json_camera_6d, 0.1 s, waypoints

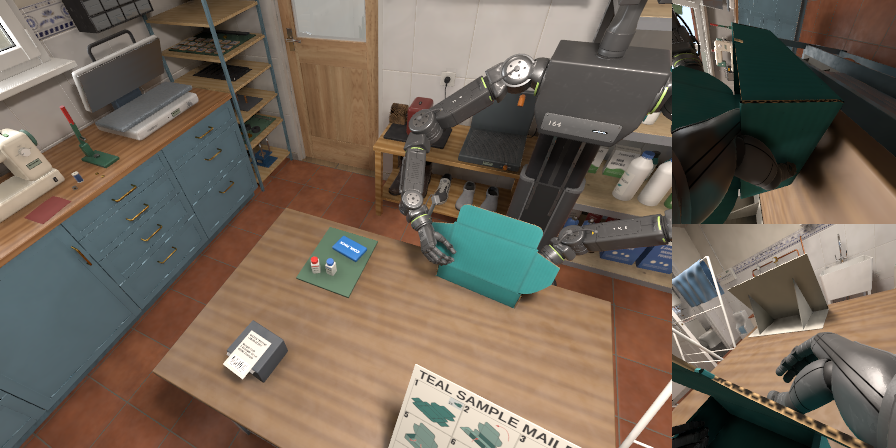R 344 92 1042, 83 56 1, -45 67 -59, 20, tips 13 25 104, 17 57 106, 4 57 106, -11 57 103, -23 59 92. L 573 192 1082, -20 97 16, 91 24 -35, 4, tips 10 -31 103, 19 -47 104, 4 -49 104, -10 -51 101, -23 -50 92. Base. Camera 1832, -9 -69 -71
{"right": {"position": [0.344, 0.092, 1.042], "rotation": [0.337, -0.489, -0.805, -0.447, 0.669, -0.593], "gripper": 0.020, "thumb": [0.013, 0.025, 0.104], "index": [0.017, 0.057, 0.106], "middle": [0.004, 0.057, 0.106], "ring": [-0.011, 0.057, 0.103], "little": [-0.023, 0.059, 0.092]}, "left": {"position": [0.573, 0.192, 1.082], "rotation": [0.377, -0.080, 0.923, 0.905, 0.243, -0.349], "gripper": 0.004, "thumb": [0.010, -0.031, 0.103], "index": [0.019, -0.047, 0.104], "middle": [0.004, -0.049, 0.104], "ring": [-0.010, -0.051, 0.101], "little": [-0.023, -0.050, 0.092]}, "base": [0.000, 0.000, 0.000]}

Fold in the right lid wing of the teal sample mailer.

{"right": {"position": [0.355, 0.100, 1.039], "rotation": [0.334, -0.490, -0.805, -0.450, 0.668, -0.593], "gripper": 0.000, "thumb": [0.015, 0.042, 0.098], "index": [0.017, 0.045, 0.103], "middle": [0.004, 0.050, 0.104], "ring": [-0.011, 0.050, 0.103], "little": [-0.023, 0.052, 0.092]}, "left": {"position": [0.576, 0.200, 1.087], "rotation": [0.370, -0.074, 0.926, 0.909, 0.235, -0.345], "gripper": 0.000, "thumb": [0.016, -0.059, 0.089], "index": [0.017, -0.033, 0.098], "middle": [0.004, -0.044, 0.102], "ring": [-0.010, -0.049, 0.101], "little": [-0.022, -0.046, 0.091]}, "base": [0.000, 0.001, 0.000]}
